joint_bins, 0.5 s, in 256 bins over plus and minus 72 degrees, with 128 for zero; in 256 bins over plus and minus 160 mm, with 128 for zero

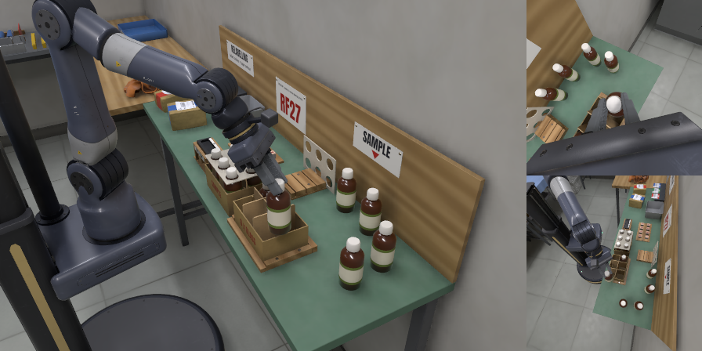R joints 59 11 94 2 43 -4, 307 -402 233, 29 -44 -85, -83 -56 1, 27. Torso joints 420. Camera -135 -970 726, 49 68 -55, 79 -61 -5

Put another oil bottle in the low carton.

108 105 144 128 136 129 1 128
